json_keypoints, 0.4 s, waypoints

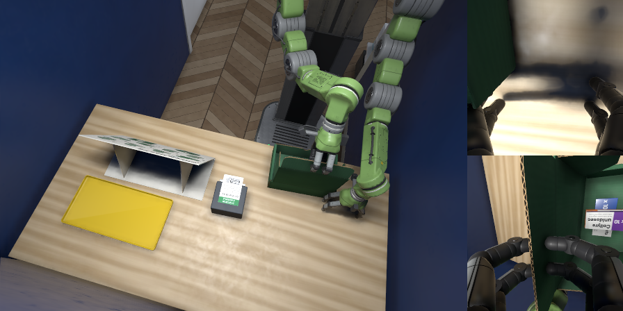R 620 32 274, 46 4 -89, -88 -6 -46, 2, tips 18 -10 130, 18 8 130, -18 8 130, -18 -9 130. L 633 200 20, 7 -3 -100, -6 100 -3, 115, tips 19 66 147, 18 -65 147, -18 -65 147, -18 65 147. Base. Camera 1037 -140 1101, -42 -10 -90, -27 96 2
{"right": {"points": [564.9, 27.6, 380.7, 630.0, 32.6, 279.5, 610.8, 31.2, 269.4], "thumb": [18.4, -9.8, 129.7], "index": [18.4, 7.9, 130.1], "middle": [-18.4, 8.5, 130.2], "ring": [-18.4, -8.9, 130.2]}, "left": {"points": [624.7, 203.5, 139.3, 628.8, 267.1, 17.3, 636.9, 132.6, 22.0], "thumb": [18.8, 65.6, 146.8], "index": [18.4, -65.2, 146.8], "middle": [-18.4, -65.2, 146.7], "ring": [-18.4, 65.3, 146.8]}, "base": [0.0, 0.0, 0.000]}

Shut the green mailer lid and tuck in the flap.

{"right": {"points": [564.8, 27.3, 381.5, 629.6, 32.4, 280.2, 612.0, 31.1, 270.8], "thumb": [18.4, 6.0, 117.1], "index": [18.4, -18.9, 107.2], "middle": [-18.4, -19.3, 107.5], "ring": [-18.4, 18.4, 109.1]}, "left": {"points": [624.3, 203.3, 139.4, 628.5, 266.7, 17.4, 636.4, 132.5, 22.0], "thumb": [18.7, 65.6, 146.8], "index": [18.4, -65.4, 146.8], "middle": [-18.4, -65.4, 146.6], "ring": [-18.4, 65.5, 146.7]}, "base": [-0.1, 0.1, 0.000]}
